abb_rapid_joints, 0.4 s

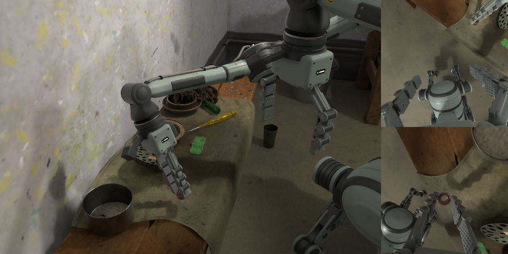R joints 59 24 -34 43 62 -105 -2, 651 -258 58, -22 33 -92, 11 -93 -36, 33. L joints 95 10 -83 87 94 -98 78, 515 -71 268, 0 0 -100, 0 -100 0, 116. Torso joints 125. Camera 916 304 614, -40 -75 -53, -88 48 -2
T_ROB_R: MoveAbsJ [58.7,23.8,-34.3,43.4,61.5,-104.6,-2.0], vmax, fine, tool0;
T_ROB_R: g_MoveTo 33.5;
T_ROB_L: MoveAbsJ [94.6,9.5,-82.8,86.9,94.1,-98.2,78.0], vmax, fine, tool0;
T_ROB_L: g_MoveTo 116.0;
Set_torso [125.0];

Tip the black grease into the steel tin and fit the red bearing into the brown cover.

T_ROB_R: MoveAbsJ [54.6,24.7,-34.9,56.8,58.1,-100.0,4.8], vmax, fine, tool0;
T_ROB_R: g_MoveTo 0.0;
